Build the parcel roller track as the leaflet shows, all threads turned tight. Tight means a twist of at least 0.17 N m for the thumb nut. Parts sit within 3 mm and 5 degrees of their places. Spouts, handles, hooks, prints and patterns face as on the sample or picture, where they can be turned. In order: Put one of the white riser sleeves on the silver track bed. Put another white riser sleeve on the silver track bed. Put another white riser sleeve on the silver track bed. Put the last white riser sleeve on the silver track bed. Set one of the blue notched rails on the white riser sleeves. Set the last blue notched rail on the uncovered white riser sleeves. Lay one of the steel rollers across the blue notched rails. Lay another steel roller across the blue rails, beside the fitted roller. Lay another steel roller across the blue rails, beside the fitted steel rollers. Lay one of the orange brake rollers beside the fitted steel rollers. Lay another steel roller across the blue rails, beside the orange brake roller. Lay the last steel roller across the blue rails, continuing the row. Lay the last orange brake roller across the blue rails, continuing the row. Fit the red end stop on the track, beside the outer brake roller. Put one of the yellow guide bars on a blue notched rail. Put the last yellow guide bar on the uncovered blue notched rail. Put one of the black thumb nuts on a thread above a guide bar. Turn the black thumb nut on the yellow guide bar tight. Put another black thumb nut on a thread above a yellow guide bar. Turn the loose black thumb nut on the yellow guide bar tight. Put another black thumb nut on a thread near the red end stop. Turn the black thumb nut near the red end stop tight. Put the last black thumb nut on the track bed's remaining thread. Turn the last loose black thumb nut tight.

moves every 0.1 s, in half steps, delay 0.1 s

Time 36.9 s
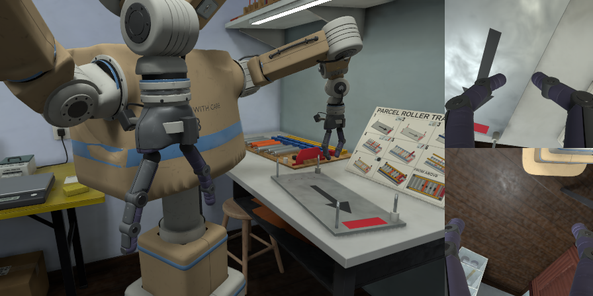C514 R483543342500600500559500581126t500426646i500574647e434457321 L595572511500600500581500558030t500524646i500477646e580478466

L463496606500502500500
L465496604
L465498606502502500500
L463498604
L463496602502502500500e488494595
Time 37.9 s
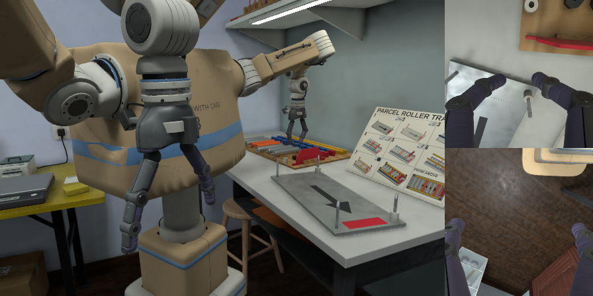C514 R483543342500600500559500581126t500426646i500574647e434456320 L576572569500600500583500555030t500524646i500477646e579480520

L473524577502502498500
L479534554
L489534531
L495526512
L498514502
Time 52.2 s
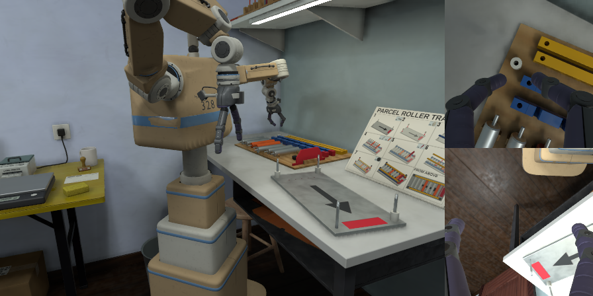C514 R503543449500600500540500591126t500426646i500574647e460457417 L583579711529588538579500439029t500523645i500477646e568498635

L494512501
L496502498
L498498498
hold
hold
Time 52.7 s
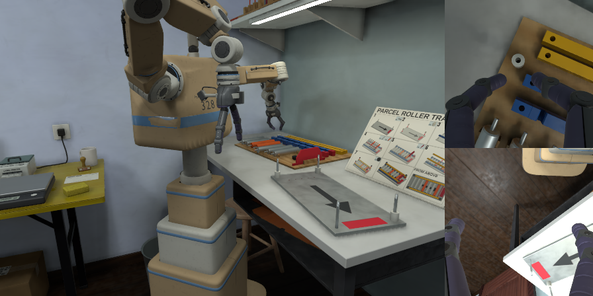C514 R503543449500600500540500591126t500426646i500574647e460457417 L582584711529588538579500439029t500523645i500477646e568500636

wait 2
L500506502
L503516508
L505528514
L510538517
L512538519
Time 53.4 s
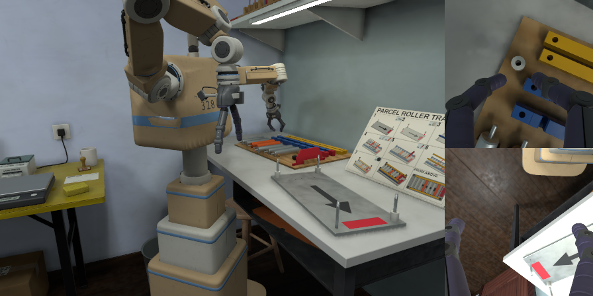C514 R503543449500600500540500591126t500426646i500574647e460457417 L583588713529588538579500439029t500523645i500477646e566503638

L509532515
L507524511
L505516508t500496500i500504500
L503508506
L500504502i500504500
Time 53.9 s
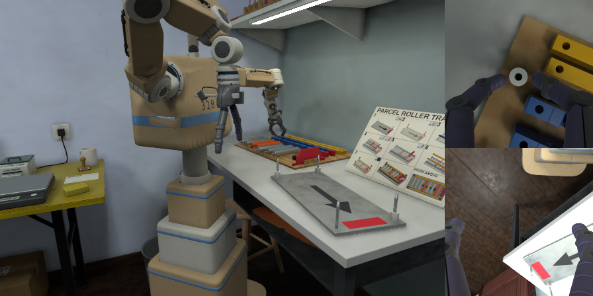C514 R503543449500600500540500591126t500426646i500574647e460457417 L586597717529588538579500439028t500522645i500478646e563509642

Lt500496500i500504500
Li500504500
Lt500496500i500504500
L498496500t500501500i500501500
Lt500497499i500506498
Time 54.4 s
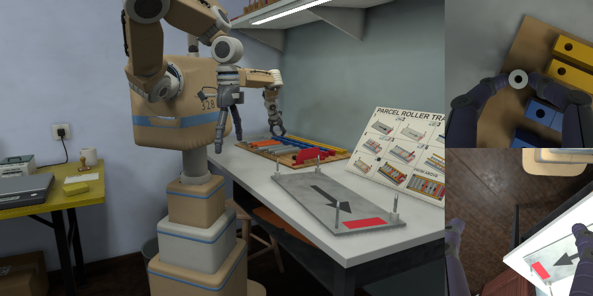C514 R503543449500600500540500591126t500426646i500574647e460457417 L586598718529588538579500439018t500517646i500483647e563509643

Lt500494498i500510496
L498494498t500492497i500512495
L498484498
L498470498t500492497i500511496
L498450498500500498500
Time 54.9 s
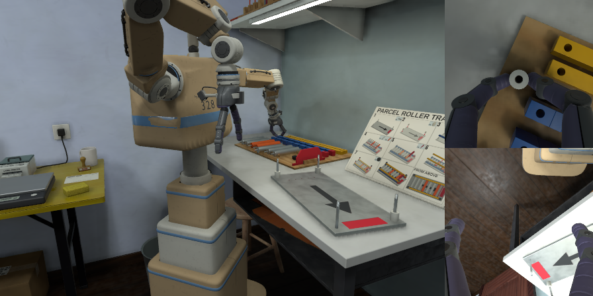C514 R503543449500600500540500591126t500426646i500574647e460457417 L586597718529588538579500439016t500516645i500484646e563509643

L498432498
L497414492500502500500
L498406482500506500500e510442477
L501414464500512500500e515450469
L505434445500518500500e518462458
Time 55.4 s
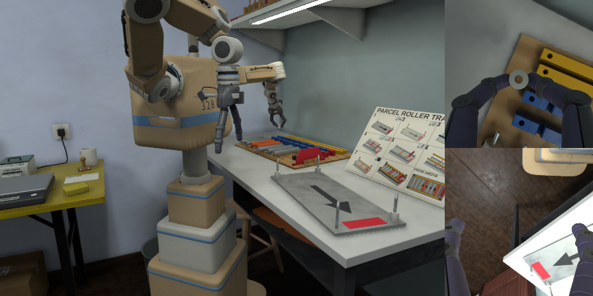C514 R503543449500600500540500591126t500426646i500574647e460457418 L587578716530588538578500438015t500516645i500484646e566498639

L510458427500524500500
L510478415500530500500
L510488409500532500500
L510496407498532500500e515484448
L510500407498532502500e508470455
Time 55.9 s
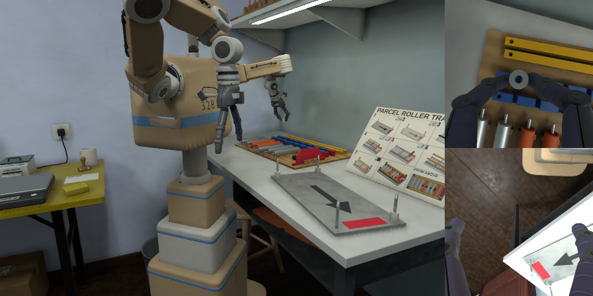C514 R503543449500600500540500591126t500426646i500574647e460457418 L590568696538587531562500421015t500516645i500484646e571491625

L512500405498534502500e502456458
L512498407498534500500e500462460
L512496407498532500500e499468462
L510498409500532500500e498470458
L510498407500532500500e498476456
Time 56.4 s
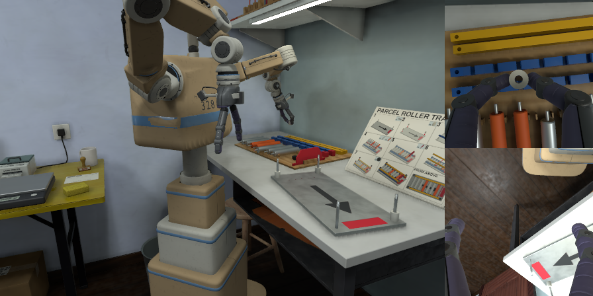C514 R503543449500600500540500591126t500426646i500574647e460457418 L594568671545587517536500407015t500516645i500484646e572482614

L510496409498532502500e494474460
L512496409498532502500e491470463
L512496409500532500500e492478459
L512498409500532500500
L512498407498532500500
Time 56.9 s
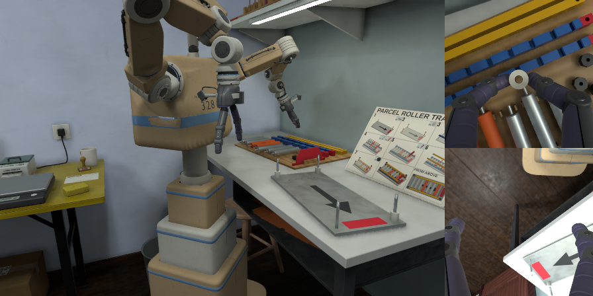C514 R503543449500600500540500591126t500426646i500574647e460457418 L597568645548587504506501400015t500516645i500484646e571475602

L512498409498532500500
L512496409500534500500
L512496409500534500500
L514498406498532500500
L514498406498532500500
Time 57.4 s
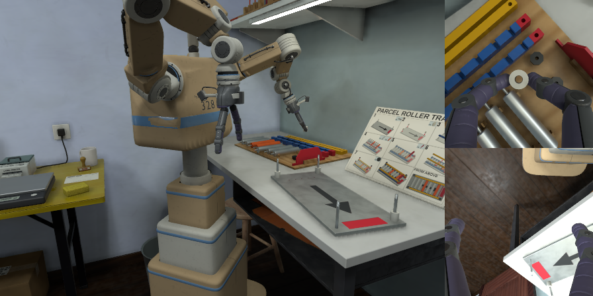C514 R503543449500600500540500591126t500426646i500574647e460457418 L601568620547588489476501403015t500516645i500484646e569474587

L512496409500532500500
L512496409500532500500e479498448
L514498408500532500500
L514498408500532500500
L512498411498532500500e481498466
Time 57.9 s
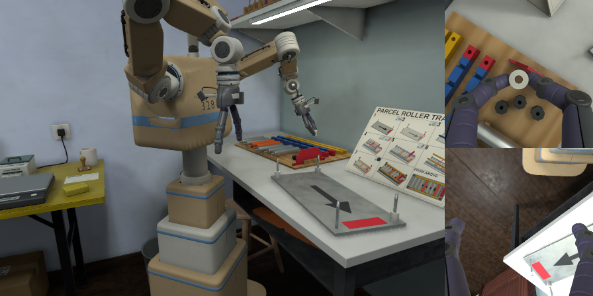C514 R503543449500600500540500591126t500426646i500574647e460457418 L605568594541588476449501414015t500516645i500484646e564474572

L512496409498534500500e482490476
L514496410500532500500e484498475
L514496410500530500500e486506473
L513496419498528498500
L510496433498524498500
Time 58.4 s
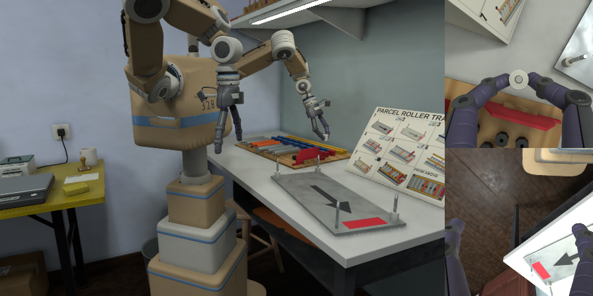C514 R503543449500600500540500591126t500426646i500574647e460457418 L609569569532588465425500433015t500516645i500484646e559474563

L506498451500518500500
L503498468500512500500
L501498486
L500498498498502498500
hold
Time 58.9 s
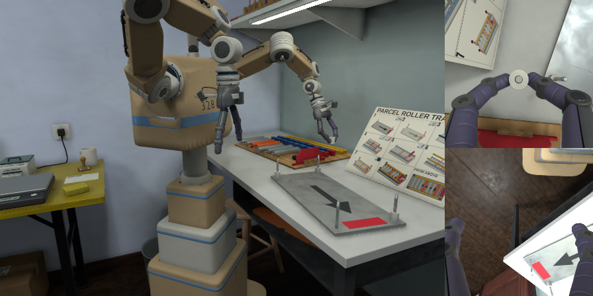C514 R503543448500600500540500591126t500426646i500574647e460457417 L611568557526588461417500445015t500516645i500484646e557476559

hold
L498498502500500500500
hold
B500499497
B501497489
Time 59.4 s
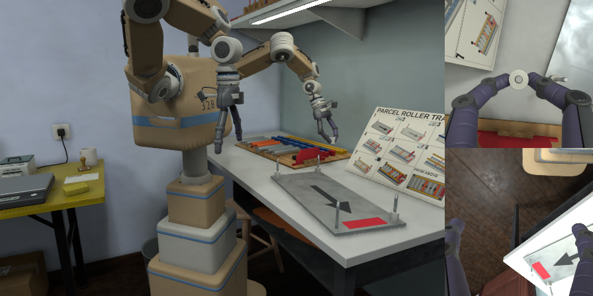C514 R503543448500600500540500591126t500426646i500574647e460457417 L611568557527588460416501445015t500516645i500484646e557476560

B501494477
B502490464
B502487454
B503484444
B503482436
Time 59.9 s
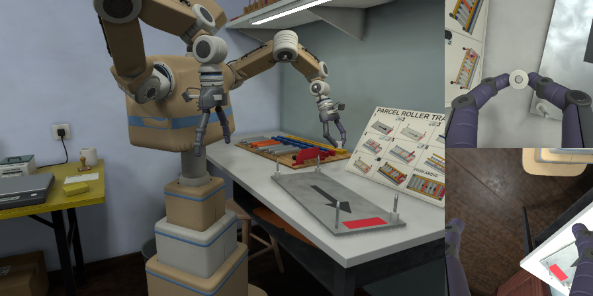C514 R491543440500600500551500586126t500426646i500574647e447457415 L611569534521588457410500456015t500516645i500484646e558476547

B503480430
B503479425
B503478421
B503479423
B503478424
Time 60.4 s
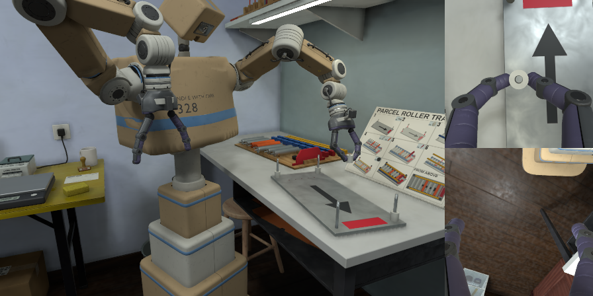C514 R459543428500600500573500569126t500426646i500574647e411457415 L601569485509588453402501482015t500516645i500484646e553476513

B503480429
B503481433
B503484443
B502487453
B501490463
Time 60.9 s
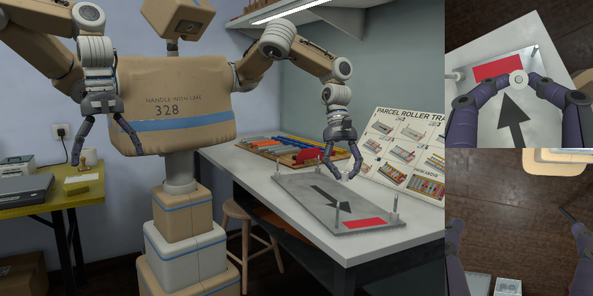C514 R429543424500600500587500549126t500426646i500574647e378457424 L580568445498588452400501507015t500516645i500484646e540476482

B501492474
B501496486
hold
hold
hold
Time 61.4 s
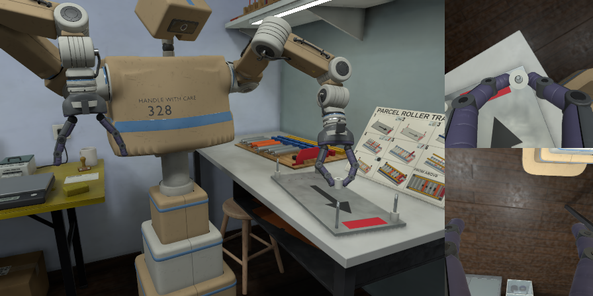C514 R421543424500600500590500543126t500426646i500574647e368457429 L573568436494588452401501513015t500516645i500484646e534476473

hold
L498498502
L500508500
L502520500500500502500
L502530498
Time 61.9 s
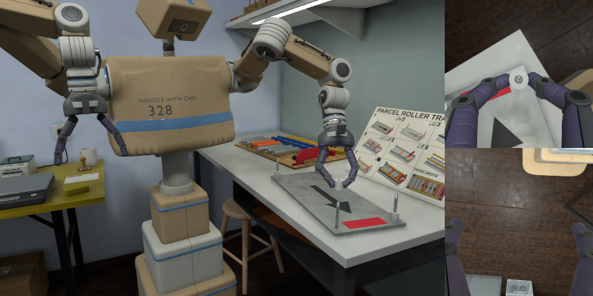C514 R421543425500600500590500543126t500426646i500574647e368457429 L573570436494588452401501513015t500516645i500484646e535476473

L500534498
L500526500
L500518502
L500516504
L500518504
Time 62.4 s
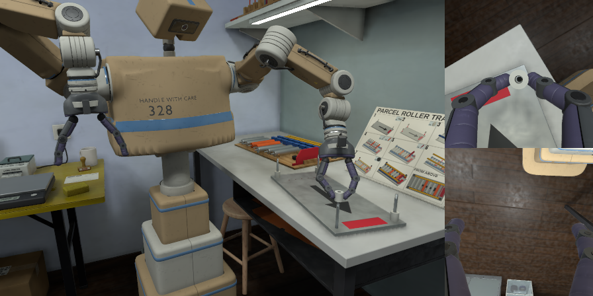C514 R421543425500600500590500543126t500426646i500574647e368457429 L574578435493588453401500513015t500516645i500484646e537482472

L500522502
L500530502
L500542502
L500552502
L500552504
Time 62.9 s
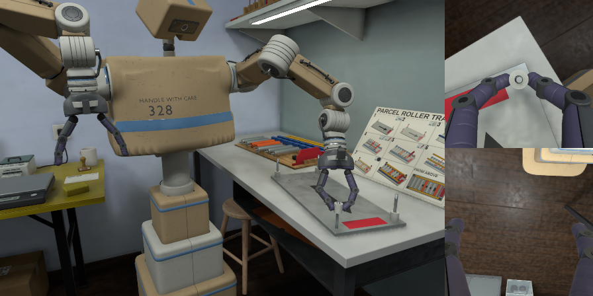C514 R421543425500600500590500543126t500426646i500574647e368457429 L574587435493588453401500513015t500516645i500484646e539488471

L500542502e518528500
L500528502e514520501
L500518504t500493498i500508498
L500510502500500500500t500498499i500503499
L498506502t500501500i500499500
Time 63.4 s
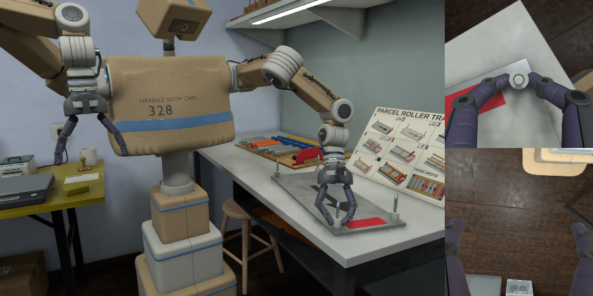C514 R421543425500600500590500543126t500426646i500574647e368457429 L574596435493588452401500513016t500516645i500484646e541495470

Lt500503500i500497500
Lt500505500i500495500
L500498502
hold
L500496502t500502500i500498500
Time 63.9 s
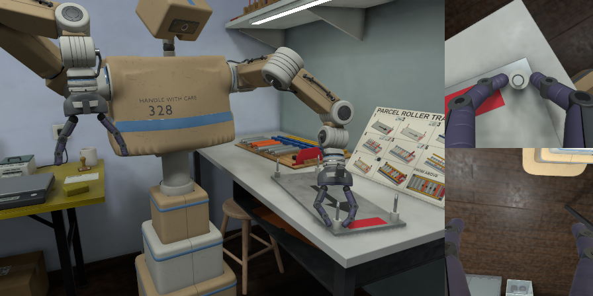C514 R421543425500600500590500543126t500426646i500574647e368457429 L574597435493588453401499513026t500522646i500479646e542496470

L500484502i500498500
L500470504
L498450504
L498432504500498500500i500501500
L505420514502492500500t500497500i500506499
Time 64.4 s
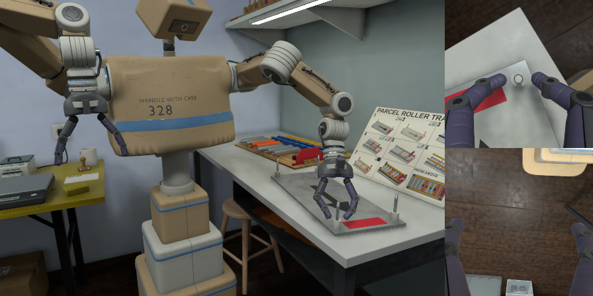C514 R421543425500600500590500543126t500426646i500574647e368457429 L574590435494588452401500513029t500523646i500477646e540492470

L508416527502484500500t500501500i500500501
L514430547504470500500t500497500i500504499e475442512
L522448562506458499500t500501501i500498501e473448512
L527470574508450499500i500498500e483454516
L531486582510446499500t500501500e491458517
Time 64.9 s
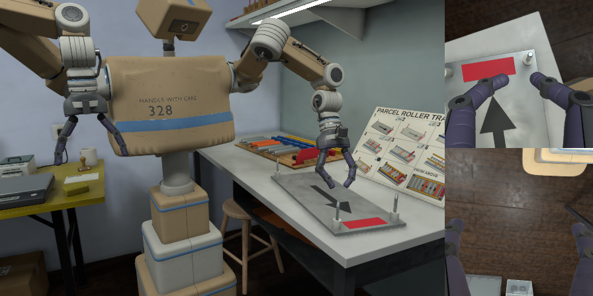C514 R421543425500600500590500543126t500426646i500574647e368457429 L578572446507589455401501487025t500522646i500480646e533477473

L532496586510444499500e497468514
L532498587510442501500e495482509
L532498587510442501500e494494503
L532498586510442503500e498500500
L534498585510442503500e506500501
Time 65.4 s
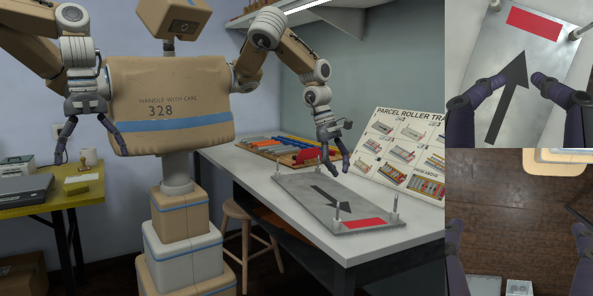C514 R421543425500600500590500543126t500426646i500574647e368457429 L587571469525593472421503438028t500522646i500478647e532469476

L534498587509442505500
L534498587509440505500
L534498585509442505500
L534498585507442505500
L534498587507442507500
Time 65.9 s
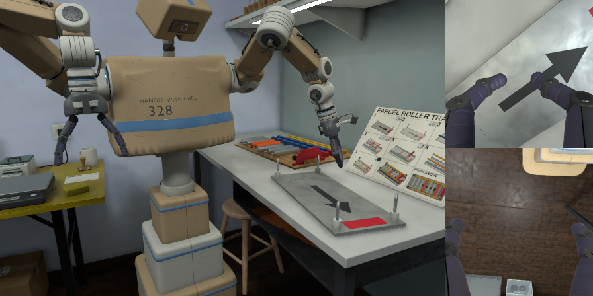C514 R421543425500600500590500543126t500426646i500574647e368457429 L596571493530595494464505407028t500522646i500478647e537469478

L536498589505440508500
L538498589505440508500
L536498589503438510500
L536498587501440510500
L536496589501440508500
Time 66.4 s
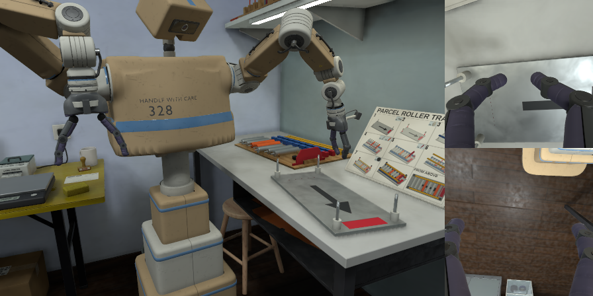C514 R421543425500600500590500543126t500426646i500574647e368457429 L606572517519597512520508402028t500522646i500478647e553469484

L536496589501440508500
L534498589499440508500
L534498589499442508500
L536496591497440508500
L536496593495438509500
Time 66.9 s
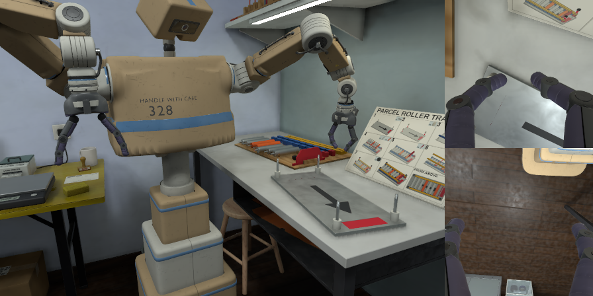C514 R421543425500600500590500543126t500426646i500574647e368457429 L615572541502598517568511428028t500522646i500478647e573470501

L536496593495438507500
L536496591495438507500
L534498591492440505500
L532498589492442503500
L529498580494446503500
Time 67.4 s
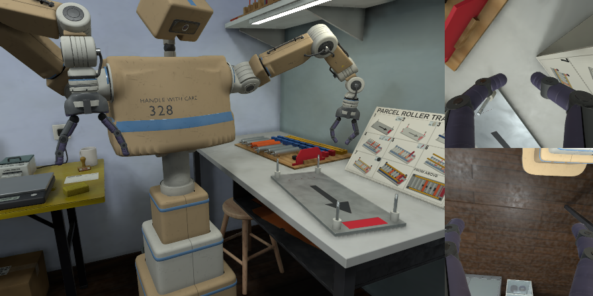C514 R421543425500600500590500543126t500426646i500574647e368457429 L625572566487599507596514476028t500522646i500478647e587473533

L524496566494456503500
L516496547496470500500
L509498531498480500500
L503496516500490500500
L498496504
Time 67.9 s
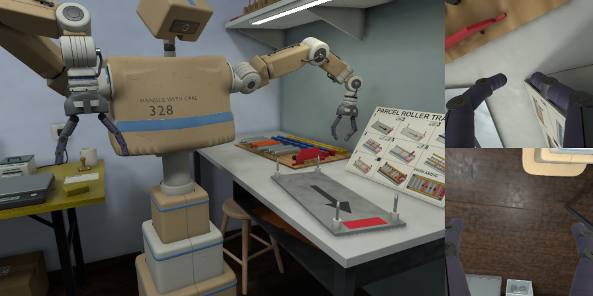C514 R421543425500600500590500543126t500426646i500574647e368457429 L630572579484599499598516507028t500522646i500478647e588480557

hold
L498496500500500498500
hold
hold
hold
B499504508
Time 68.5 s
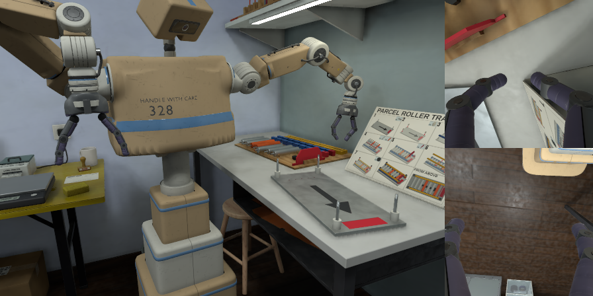C514 R421543425500600500590500543126t500426646i500574647e368457429 L630572579484599499598516507028t500522646i500478647e588480558

B498510524
L498500504 B496517540
B494523552
B492528562
B492530567
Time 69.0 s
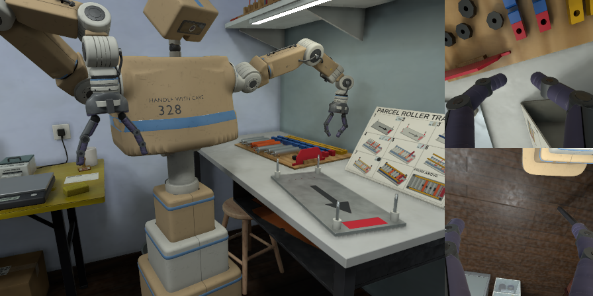C514 R436543426500600500585500553126t500426646i500574647e383457425 L627571602485599497597515518028t500522646i500478647e587480576

B492530568
B492528565
B494524555
B495518542
B497511525
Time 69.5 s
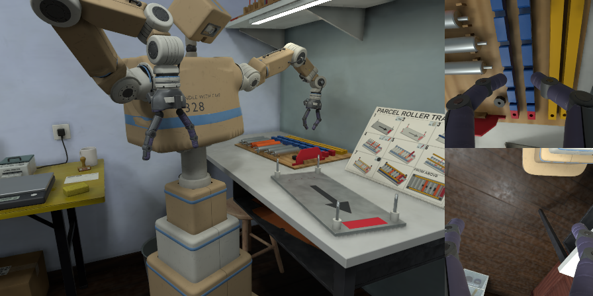C514 R469543436500600500570500571126t500426646i500574647e417457421 L613572652486599493590516540028t500522646i500478647e581480617

hold
hold
hold
hold
hold
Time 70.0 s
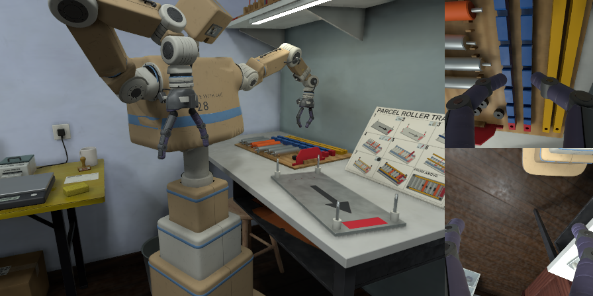C514 R475543437500600500567500574126t500426646i500574647e424457421 L609571660486599493588515544028t500522646i500478647e578480624

hold
hold
hold
L498504500
L498512500
